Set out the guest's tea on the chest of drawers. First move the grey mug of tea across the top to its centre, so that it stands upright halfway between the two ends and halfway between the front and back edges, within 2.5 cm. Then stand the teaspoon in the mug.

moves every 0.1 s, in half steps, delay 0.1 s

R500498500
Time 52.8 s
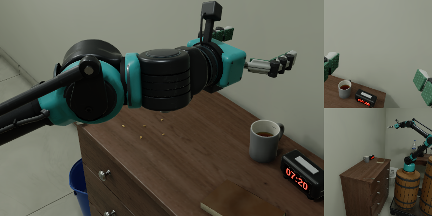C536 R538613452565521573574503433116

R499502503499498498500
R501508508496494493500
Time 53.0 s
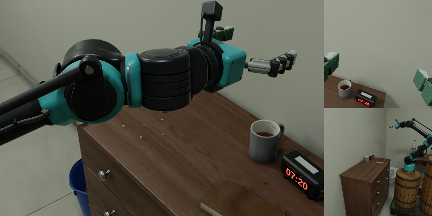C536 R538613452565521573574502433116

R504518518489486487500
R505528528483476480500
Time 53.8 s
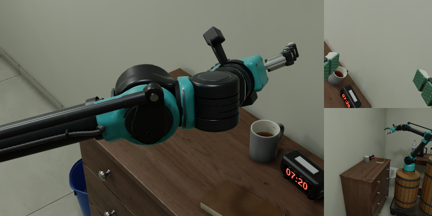C536 R541629468536525590585451480116

R509546543470460465500
R509548543472460465500
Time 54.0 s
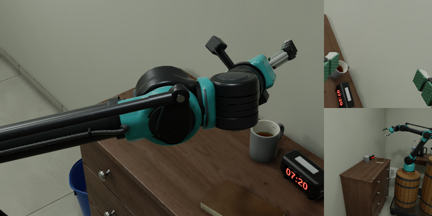C536 R542634473526531591579439499116

R508552546472460465500
R510552545470460465500
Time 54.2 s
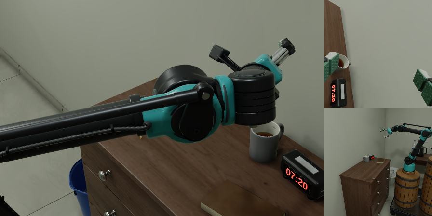C536 R543640478517538591569429517116

R511552547471460467500
R511554547473460467500
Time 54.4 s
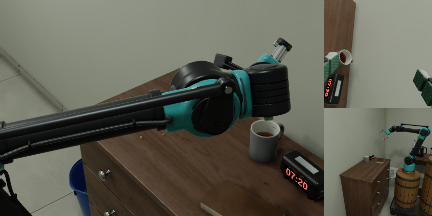C536 R544646483508546588555424534116

R511556547472460465500
R511556547471460463480
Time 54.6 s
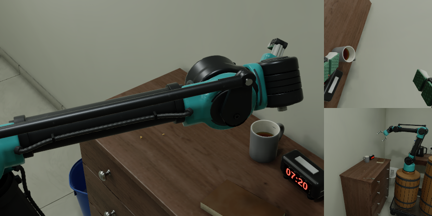C536 R546653488502554584538422550116

R511558549470460465500
R511560549470460465500
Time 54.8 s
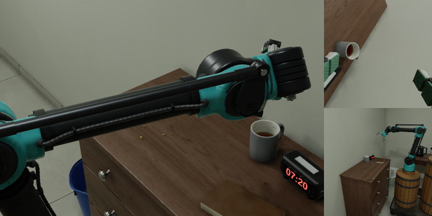C536 R547660494497563578518424562116

R511560549472460465500
R511560549472460465500
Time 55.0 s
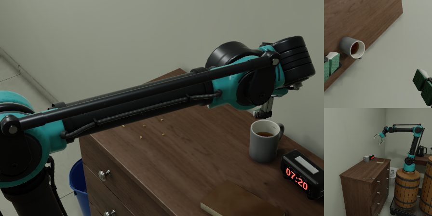C536 R549667499495572570497430571108

R513560548472462465500
R515560548471462463500
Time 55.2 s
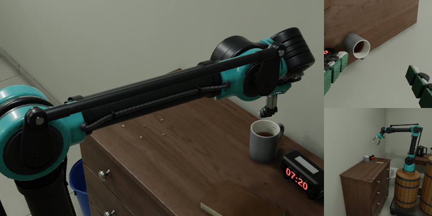C536 R550674505495579561477440577096

R513562546471460463500
R512562544472460465500
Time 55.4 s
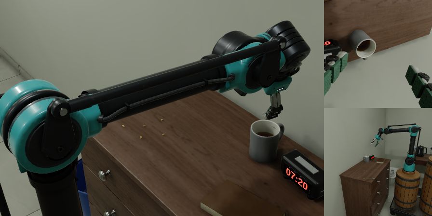C536 R552681510498586551458453577096

R514560544474460464500
R516560543474462464500
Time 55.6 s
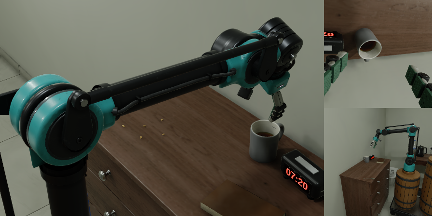C536 R553688515503590543440467573096

R516568543474462464500
R517578547475464466500
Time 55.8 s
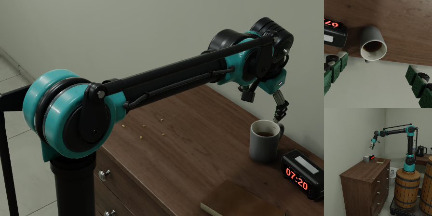C536 R555696520510593534427484566096

R516578545479474475500
R514570538489486487500
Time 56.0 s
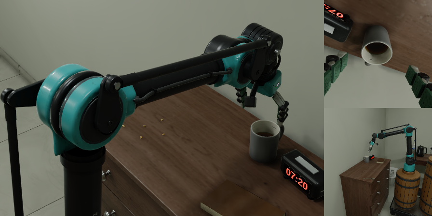C536 R558705525516595528419497558096

R510552524496494493500
R506534513
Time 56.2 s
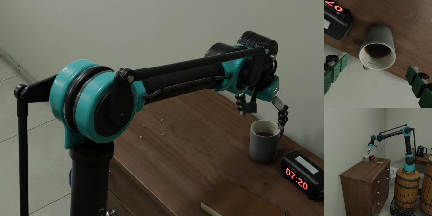C536 R559712528518595527417500556096

R503516503500500500500
R500504500
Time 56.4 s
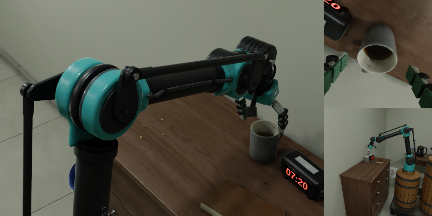C536 R559714529518595527417500556096

hold
hold
hold
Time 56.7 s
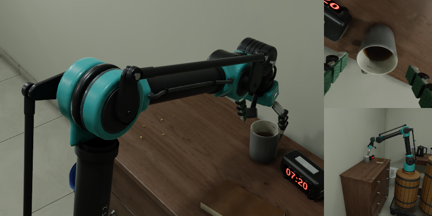C536 R559714529518595527417500556096

hold
R499496498
R499494498
hold
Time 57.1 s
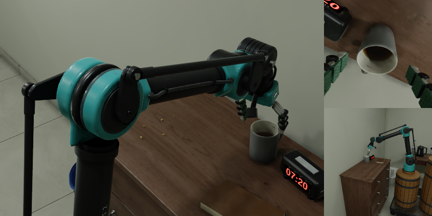C536 R559714529518595527417500556096

hold
hold
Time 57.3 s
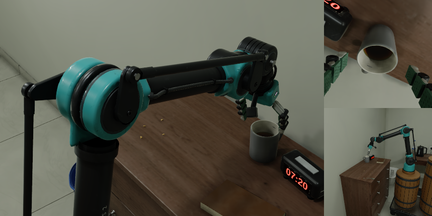C536 R559714529518595527417500556096

R500506500
R501516502
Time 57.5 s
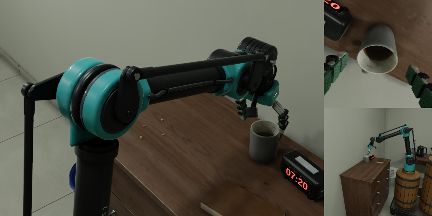C536 R559715529518595527417500556096

R504532507
R506544511
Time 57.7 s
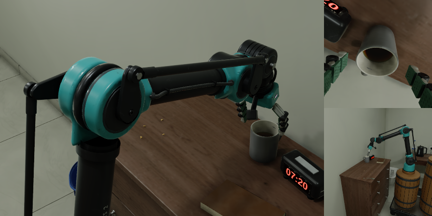C536 R560718530518595527417500556096

R508548512
R508546512
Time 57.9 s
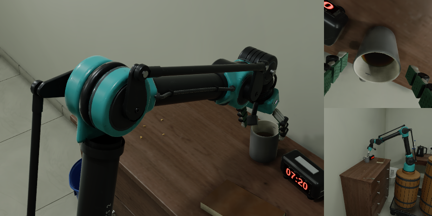C536 R561724531518595527417500556096

R505534509
R502520506
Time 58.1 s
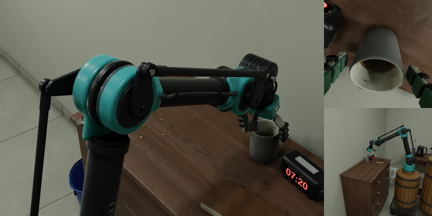C536 R562728533518595527417500556096

R501508502
hold
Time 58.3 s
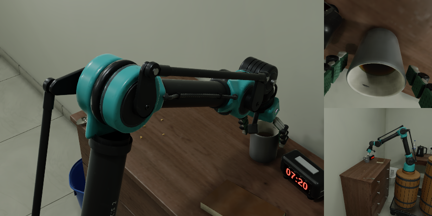C536 R562730533518595527417500556096

hold
R499498498500500500466
hold
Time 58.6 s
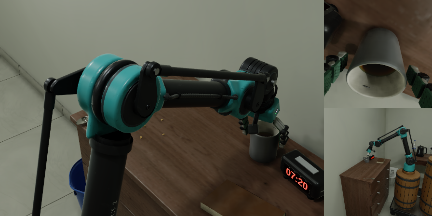C536 R562730533518595527417500556096

hold
hold
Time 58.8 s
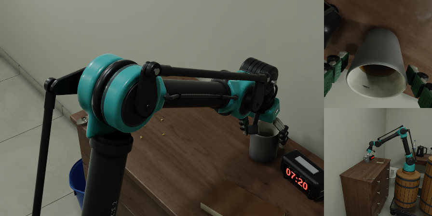C536 R562730533518595527417500556090

hold
hold
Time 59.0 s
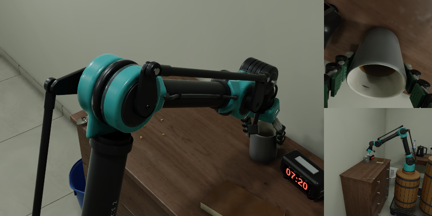C536 R562730533518595527417500556077

hold
hold
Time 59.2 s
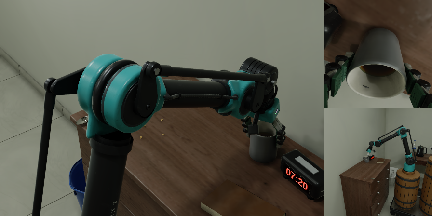C536 R562730533518595527417500556077

hold
hold
R498490501
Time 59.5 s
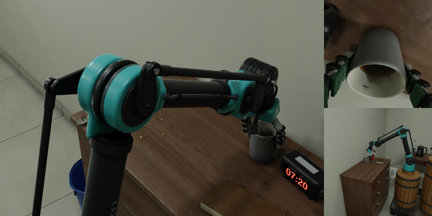C536 R562730533518595527417500556077

R498482501
R490470501
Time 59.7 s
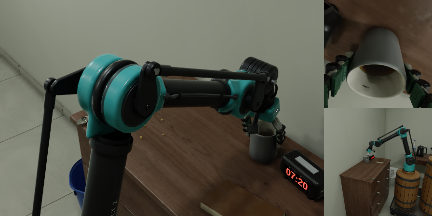C536 R562729533518595526417500556077

R479462500
R457468503
